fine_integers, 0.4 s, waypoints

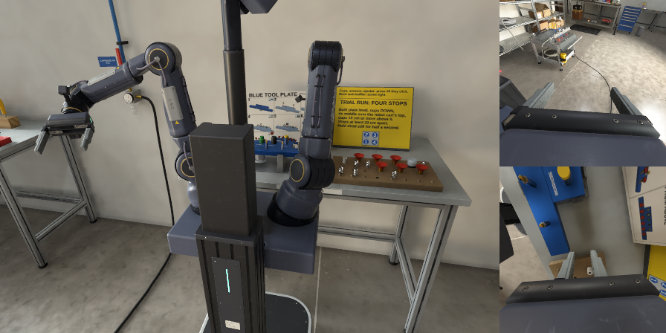R 466 -198 131, 0 0 -100, 99 -13 0, 30. L -169 475 297, -86 -32 -41, -35 94 0, 110. Base. Camera -784 -235 608, 86 24 -46, 24 -97 -4
46584,-19808,13144,23649,20665,-61,2963,-16908,47538,29651,3528,-19679,2294,11000,0,0,0

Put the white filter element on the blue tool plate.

46492,-29472,9538,18435,25385,-9,2963,-16899,47521,29657,3521,-19677,2292,11000,-4,-18,-3
